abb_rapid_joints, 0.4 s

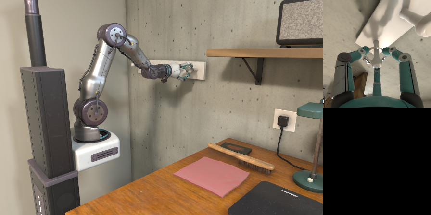R joints 5 14 123 -47 -10, 568 -43 323, 100 -9 0, 2 17 99, 35, tips 0 -25 122, 17 10 122, -24 14 122. Torso joints 619. Camera -317 -805 410, 66 71 -24, 73 -68 0
MoveAbsJ [4.9,14.2,123.4,-47.3,-9.8], vmax, fine, tool0;
g_MoveTo 34.8;
Set_thumb [0.0,-25.0,122.5];
Set_index [17.0,9.8,122.4];
Set_middle [-24.0,13.8,122.4];
Set_torso [618.7];

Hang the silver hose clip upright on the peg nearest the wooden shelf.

MoveAbsJ [4.7,16.8,120.8,-47.4,-9.9], vmax, fine, tool0;
g_MoveTo 20.0;
Set_thumb [0.0,-16.8,119.7];
Set_index [7.9,4.8,118.3];
Set_middle [-12.8,7.3,118.7];
